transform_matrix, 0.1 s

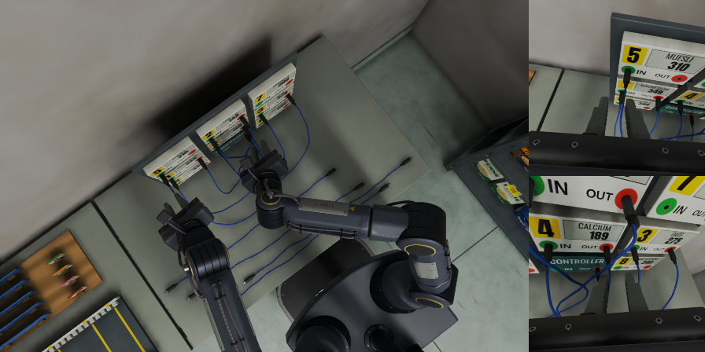R 617 -37 206, 68 -33 -66, -9 -93 36, 22. L 617 211 298, 71 7 -70, 9 -100 0, 22. Base. Camera 436 59 1260, 11 -6 -99, -60 -80 -2
right matrix: 0.726 -0.095 0.681 0.617 0.184 -0.927 -0.326 -0.037 0.662 0.362 -0.656 0.206; gripper: 0.022
left matrix: 0.701 0.092 0.707 0.617 0.065 -0.996 0.065 0.211 0.710 0.001 -0.704 0.298; gripper: 0.022
base: 0.000 0.000 0.000

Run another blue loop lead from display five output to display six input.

right matrix: 0.733 -0.245 0.635 0.579 0.026 -0.922 -0.387 -0.054 0.680 0.300 -0.669 0.213
left matrix: 0.684 0.238 0.689 0.579 0.169 -0.971 0.169 0.227 0.709 0.001 -0.705 0.289
